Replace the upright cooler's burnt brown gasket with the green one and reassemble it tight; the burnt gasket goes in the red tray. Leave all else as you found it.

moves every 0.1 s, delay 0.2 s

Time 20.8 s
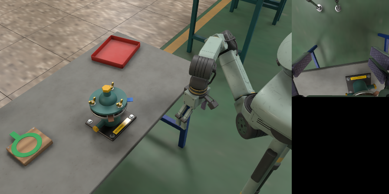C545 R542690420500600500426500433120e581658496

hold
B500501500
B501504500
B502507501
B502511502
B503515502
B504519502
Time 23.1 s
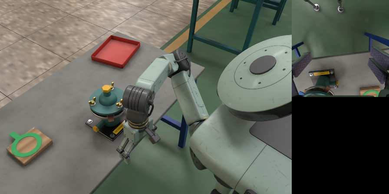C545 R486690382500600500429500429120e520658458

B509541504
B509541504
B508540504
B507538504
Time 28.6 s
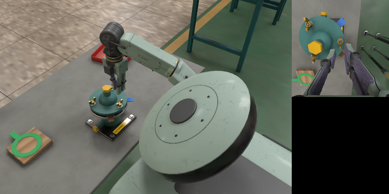C545 R468680453500600500580500440020e543659422

R501535500
R500539500e513513499
R500532500e511503495
R500521500e507500496
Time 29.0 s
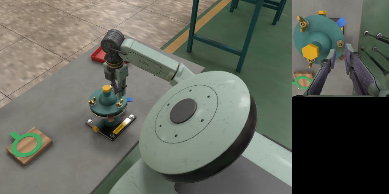C545 R468692452500600500580500440020e547665422

R500511500e504501498
hold
R500501500
R500500500500500500480
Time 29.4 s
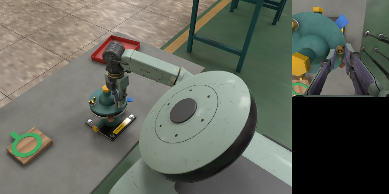C545 R468700452500600500580500440020e549665421

hold
hold
hold
hold
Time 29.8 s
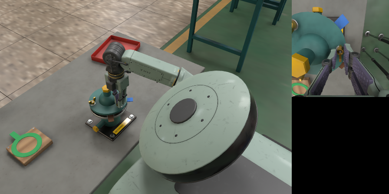C545 R468700453500600500580500440005e549665421

hold
hold
hold
hold
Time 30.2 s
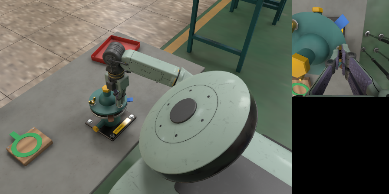C545 R468700453500600500580500440004e549665421

hold
R500500500500477500500
R500500500500454500500e500506503
R500499500500445500500e499505503
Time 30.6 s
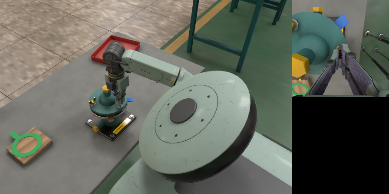C545 R468700453500600500591500460004e549667422

R500499500500448500500e501499499
R500499500500467500500e501495497
R500499500500488500514
hold
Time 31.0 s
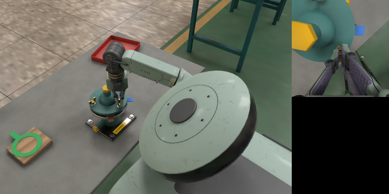C545 R468700452500600500598500519004e549666422

hold
hold
hold
hold
